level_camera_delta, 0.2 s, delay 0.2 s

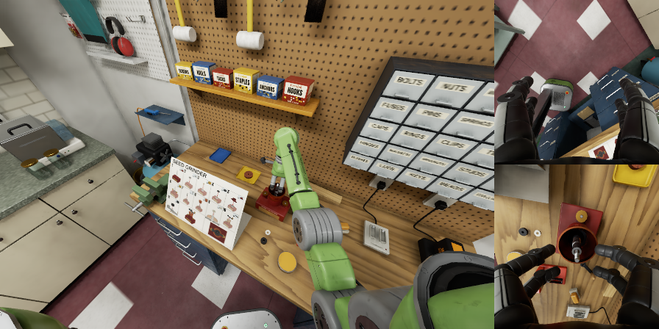R 143 605 488, 0 100 -1, 32 0 95, 54, tips 19 -37 138, 18 33 134, -18 33 134, -18 -34 135. L -677 547 -2, 0 100 0, -25 0 97, 126, tips 18 74 147, 18 -74 147, -18 -74 147, -18 74 147. Base. Head -6 44. Camera 803, 0 70 71, 100 0 0

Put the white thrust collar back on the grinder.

R496455480500441499482t500511492i500492496m500492496r500509495 L500500500500500500500 B500500500
